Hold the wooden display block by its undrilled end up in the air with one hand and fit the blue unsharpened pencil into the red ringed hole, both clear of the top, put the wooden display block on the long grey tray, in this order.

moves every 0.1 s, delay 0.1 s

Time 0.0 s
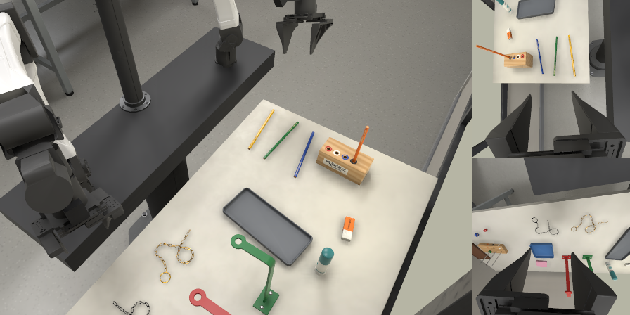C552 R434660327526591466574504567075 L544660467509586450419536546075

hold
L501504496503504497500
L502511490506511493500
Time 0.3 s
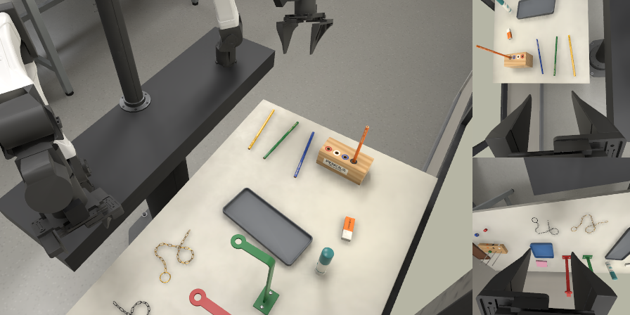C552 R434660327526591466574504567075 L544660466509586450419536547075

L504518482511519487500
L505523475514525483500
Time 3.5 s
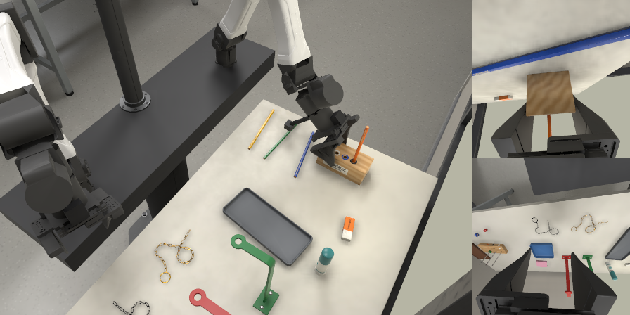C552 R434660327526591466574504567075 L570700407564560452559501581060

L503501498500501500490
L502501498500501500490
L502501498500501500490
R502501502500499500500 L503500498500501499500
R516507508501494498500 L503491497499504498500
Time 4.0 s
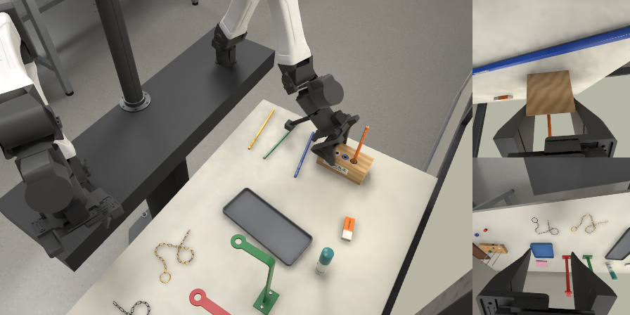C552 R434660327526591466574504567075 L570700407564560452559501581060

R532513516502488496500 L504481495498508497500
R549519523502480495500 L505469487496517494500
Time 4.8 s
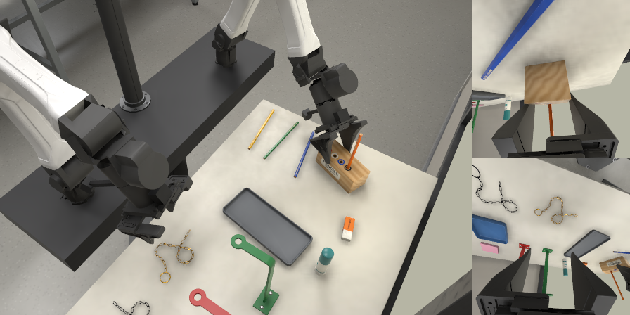C552 R469671341550586486533496594075 L569695403536559428591497542062

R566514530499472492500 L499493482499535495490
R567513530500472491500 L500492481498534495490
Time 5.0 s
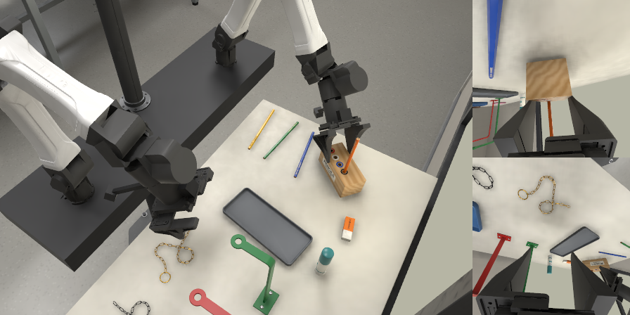C552 R483676348556583498511495599075 L568694400516559421599495516060

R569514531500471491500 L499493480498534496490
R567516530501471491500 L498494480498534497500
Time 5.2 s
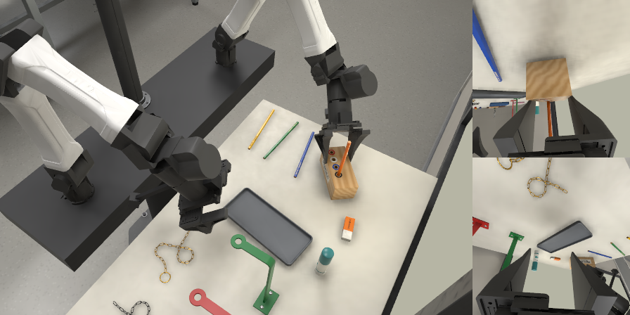C552 R492678352559580505498495600075 L568694398504560420600493500060

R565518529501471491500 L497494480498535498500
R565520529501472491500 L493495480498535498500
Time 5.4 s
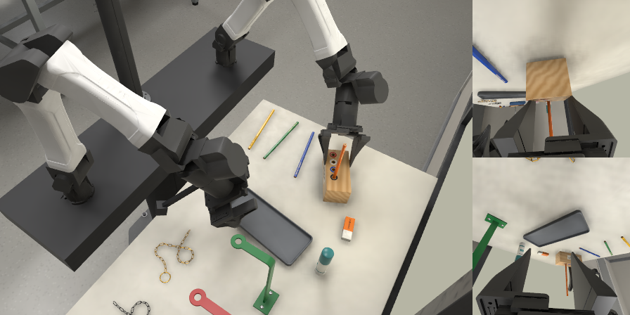C552 R505681358562577516480495598075 L567695396488560421597492479060

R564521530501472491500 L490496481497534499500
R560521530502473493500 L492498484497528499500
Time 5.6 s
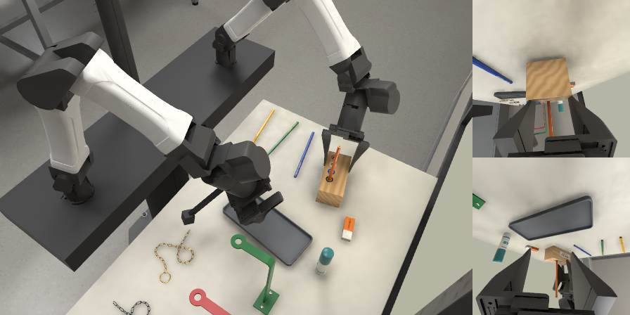C552 R516684362562573528463496593075 L565695393471561427590492457060

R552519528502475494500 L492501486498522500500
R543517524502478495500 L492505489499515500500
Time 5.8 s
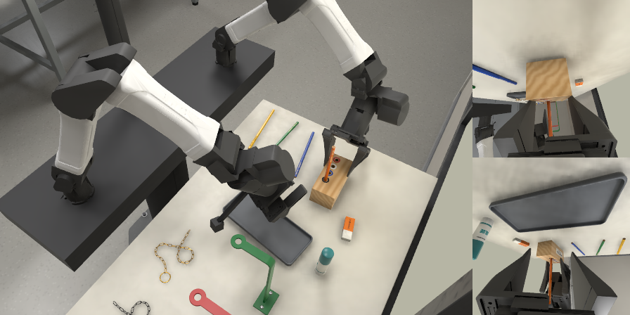C552 R531689369560569541444498583075 L564695390457562434579490439060

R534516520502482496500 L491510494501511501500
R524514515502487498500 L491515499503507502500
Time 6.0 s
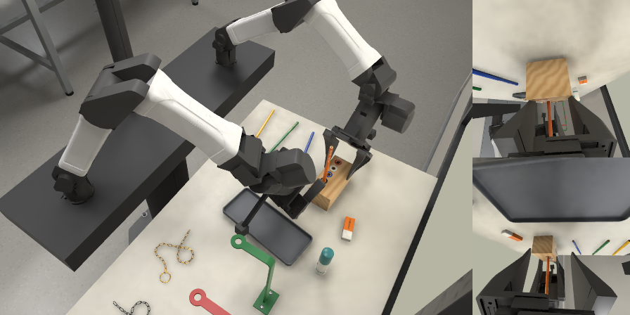C552 R537690372557567548436500577075 L564696389453562437574490434060

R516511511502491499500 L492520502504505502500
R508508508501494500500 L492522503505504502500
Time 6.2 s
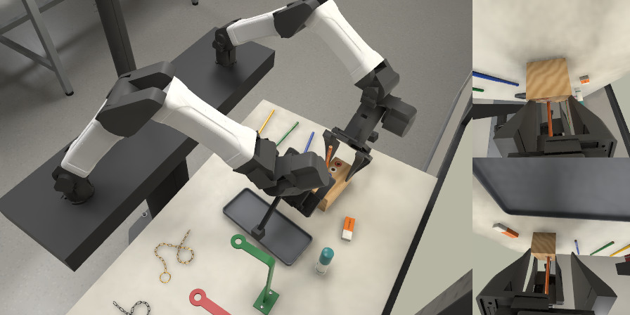C552 R542692374555565553430501571075 L564696389451562440572490431060

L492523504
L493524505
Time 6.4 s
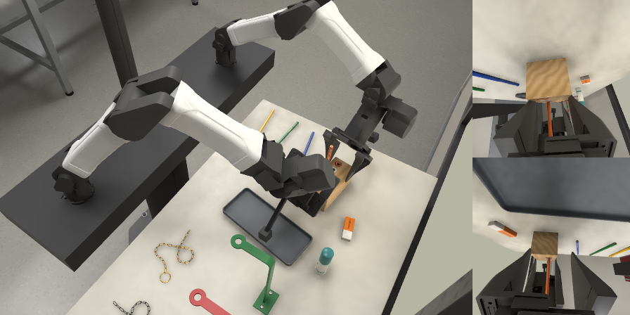C552 R544693375554564555427502569075 L564696389450563440571491430060

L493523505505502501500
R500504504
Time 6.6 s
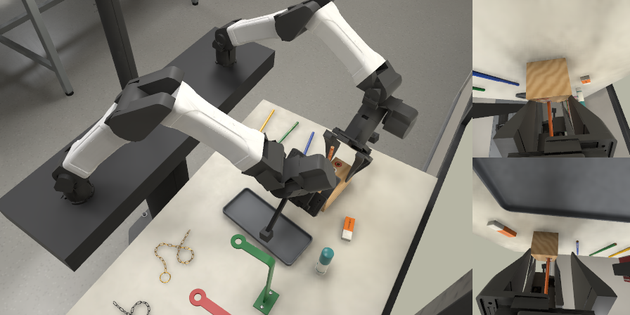C552 R545693375553564555427502569075 L564697389449563441571491430060

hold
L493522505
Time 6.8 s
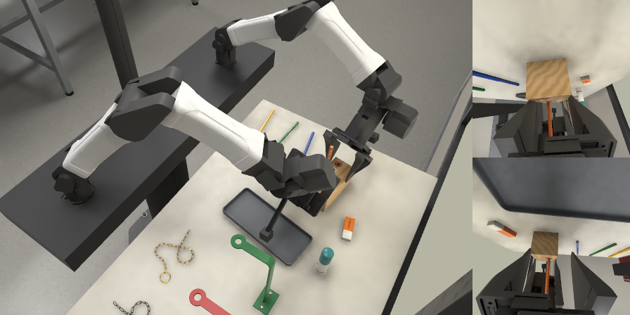C552 R545693375553564555427502569075 L564697389450563441571491430060

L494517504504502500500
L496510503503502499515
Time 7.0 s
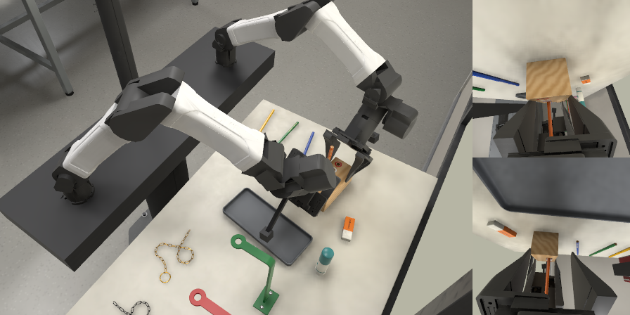C552 R545693375553564555427502569075 L564696389449563441571491430060

L497506502502502499500
L500502502501502498500
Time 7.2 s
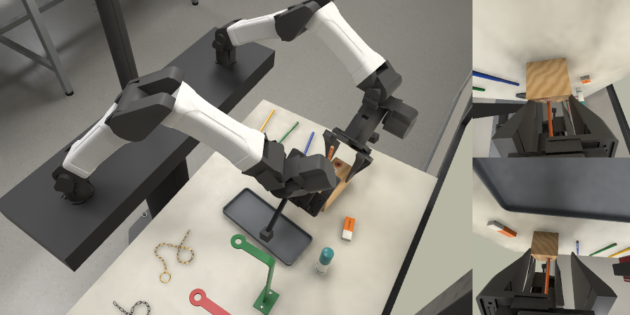C552 R545693375553564555427502569075 L564696389450562440571491430073

L507494506501500498500
L515485512500499498500
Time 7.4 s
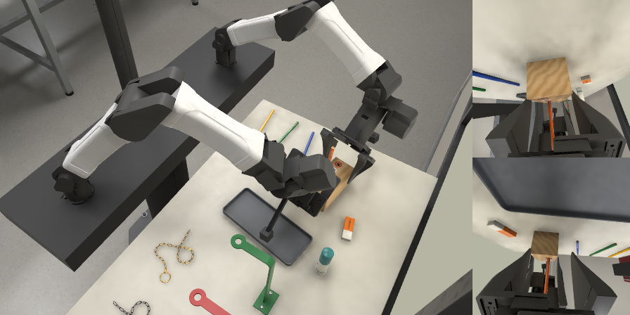C552 R545693375553564555427502569075 L564696389449563441570490430075

L520477518
L522473524499498497500
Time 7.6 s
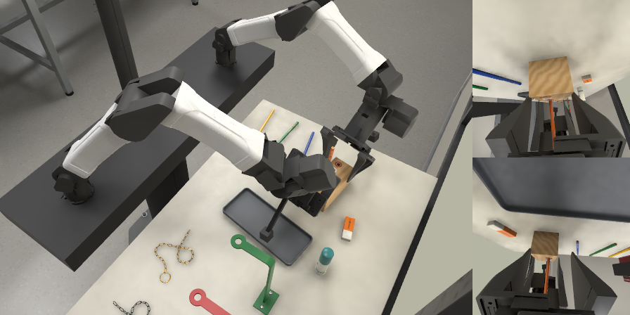C552 R545693375553564555427502569075 L565694392449563441571491430075

L509482529501492498500
L491493532502487498500
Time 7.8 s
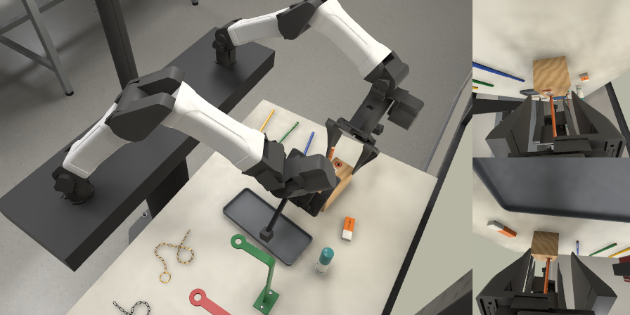C552 R545693375553564555427502569075 L568691395449563441571492430075

L472502533503485499500
L466506531502485499460
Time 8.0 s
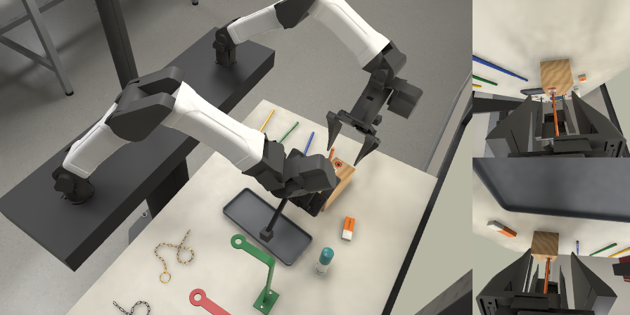C552 R545693375553564555427502569075 L567691401454564438576493436075

L466511532502484499460
L466515533503485500466
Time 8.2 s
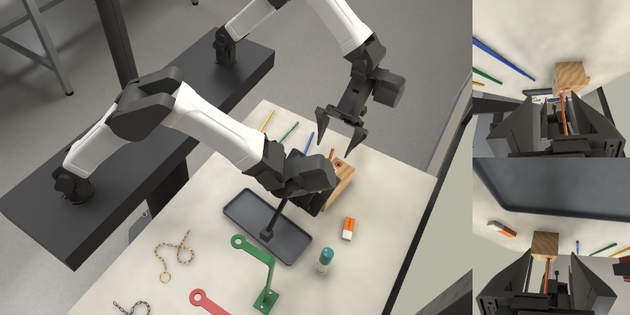C552 R545693375553564555427502569075 L561692406461565435582493444064

L472514527503488500500
L479509519502491500500
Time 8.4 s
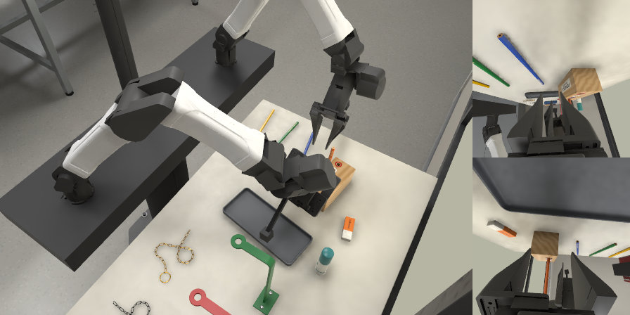C552 R545693375553564555427502569075 L553696414469566432589494454030

L490502509
hold
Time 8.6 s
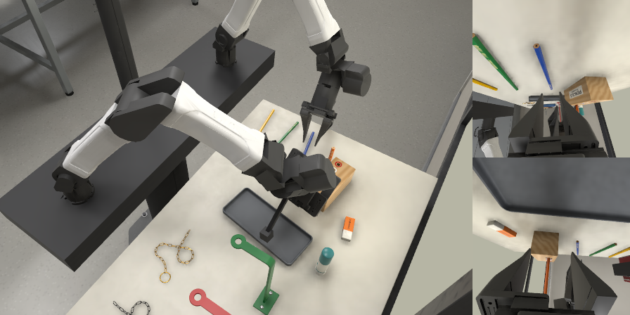C552 R545693375553564555427502569075 L551697416471566431590496457030

hold
hold
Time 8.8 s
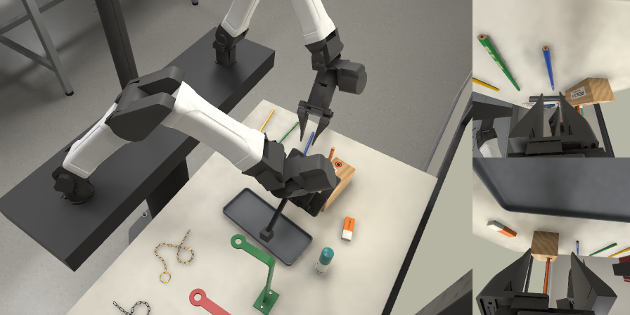C552 R545693375553564555427502569075 L550697417472566431591495459030

R506510504501497501500 L497507498501499500494
R513516506502496500500 L495515496
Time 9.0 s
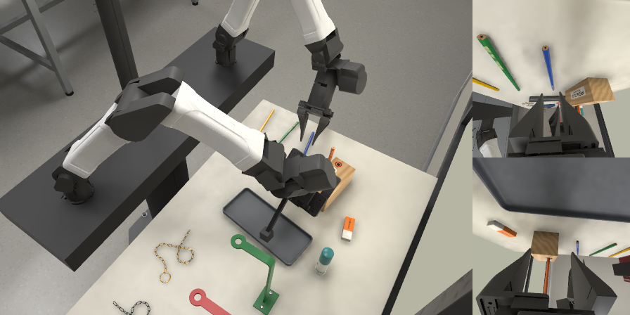C552 R545693375553564555427502568075 L550698417472566431591495459026

R517520508502496500500 L494521494
R516519511 L494523495
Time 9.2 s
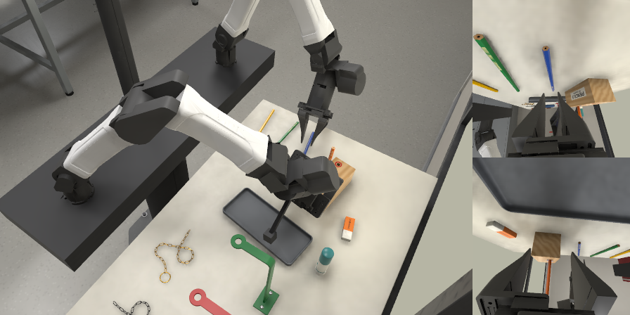C552 R547695375553564556426502567075 L549699416473566430591495459024

R517514512 L495522498
R516511513500499500500 L496520500
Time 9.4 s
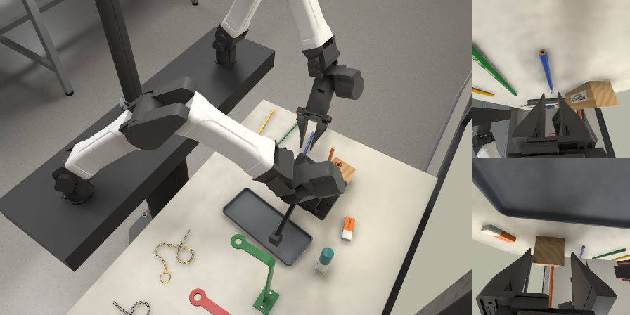C552 R550699377552563557425501567075 L549702414473566430591494459024

R514510513 L496518501
R511511513 L496516501
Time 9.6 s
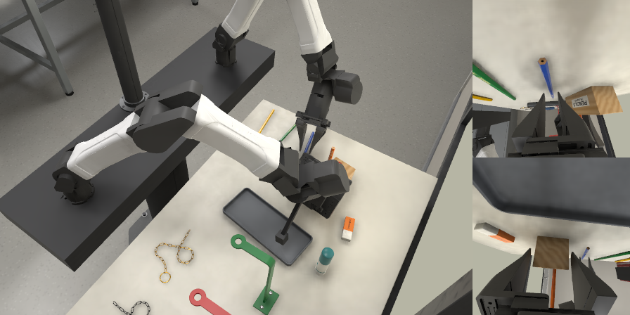C552 R553700379552563558425502566075 L549705414473566430591494459024

R507510510500501502500 L496512502
hold
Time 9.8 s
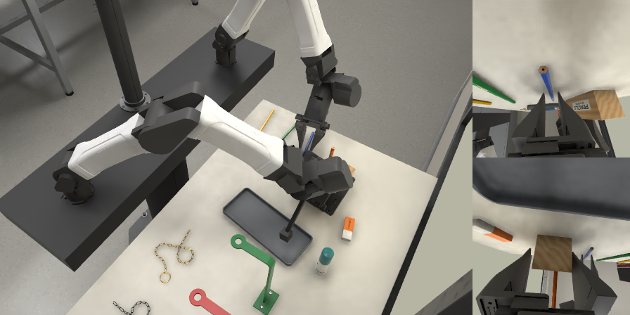C552 R556701381552563558425502566075 L549706414473566430591494459024

R500506502500501502460 L496511502502500501476
R501506501500500501460
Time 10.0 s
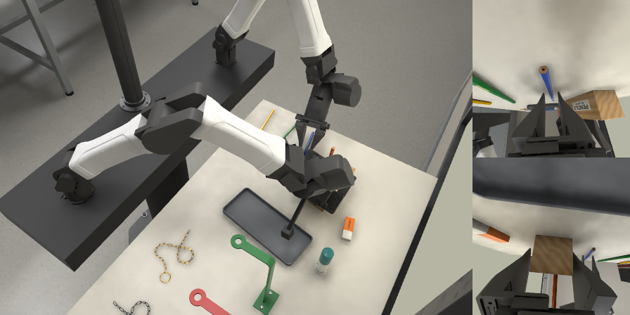C552 R556701382552563558425502566075 L549706414473566430591494459024

R501506501500500501460
R500506501500500501490
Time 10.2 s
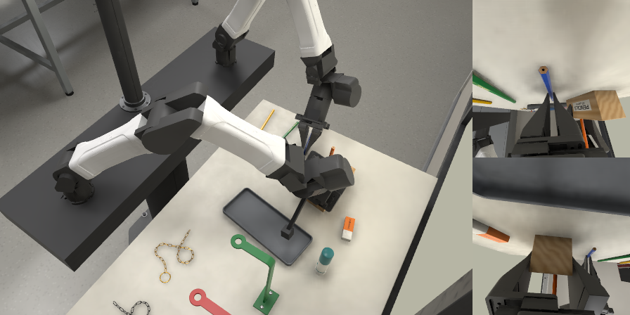C552 R556701382552563558425502566060 L548706414472566430591495459006

R500506502500500501490
R500506502500500501490
R497496499 L499500500502500500500
R492478498501499499500 L502481497501500499500
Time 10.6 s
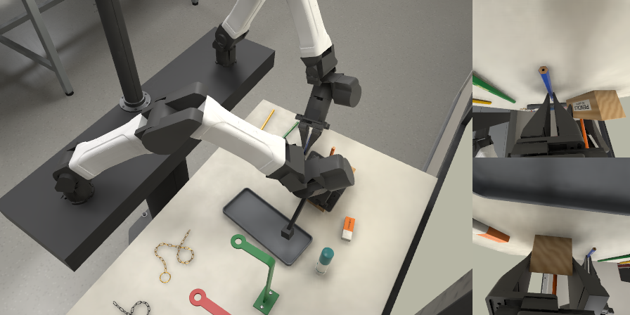C552 R556701382552563558425502566060 L548706414473566430591495459006

R487460499501498497500 L504464495500500498500
R485443500502498494500 L507453494
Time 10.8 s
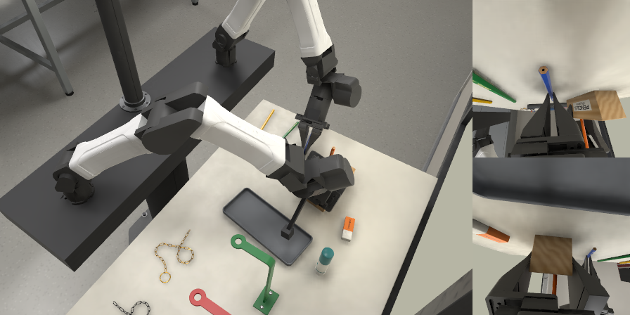C552 R556700381552563558425502566060 L548705414472566431591496459006

R495438500502498490500 L508458494
R506444500 L506473495
